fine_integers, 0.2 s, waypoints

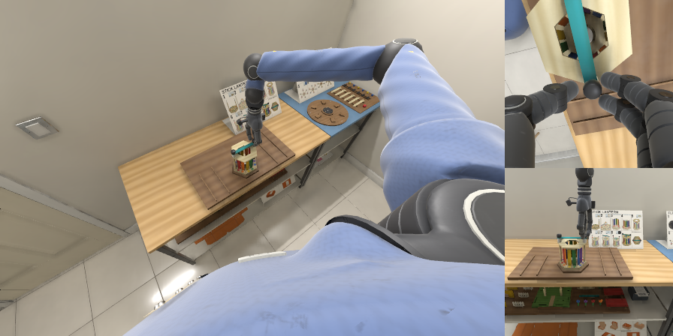R 728 -258 212, 0 0 -100, 100 -1 0, 26, tips 0 -24 176, 15 24 178, -15 24 178. Base. Head -20 55. Camera 125 -32 887, 53 -19 -82, -34 -94 0
72756,-25788,21182,22323,22095,28,2555,0,-2440,17642,1517,2352,17842,-1517,2379,17762,0,0,0,-3464,9622

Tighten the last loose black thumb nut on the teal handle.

72790,-25867,21422,17774,25822,93,2565,0,-2429,17640,1517,2399,17837,-1517,2312,17780,5,1,-2,-3438,9615
